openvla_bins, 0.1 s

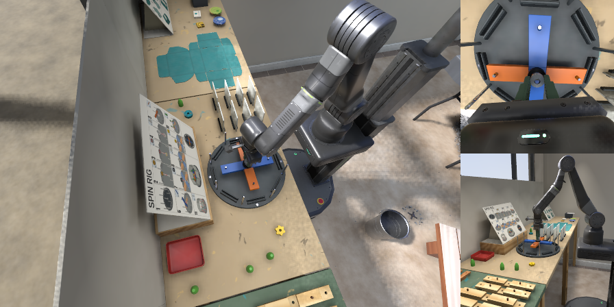R 74 30 917, -2 47 88, -36 -83 43, 27. Base. Camera 917, 2 -47 -88

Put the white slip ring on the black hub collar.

128 129 130 128 128 128 39 128 128 128
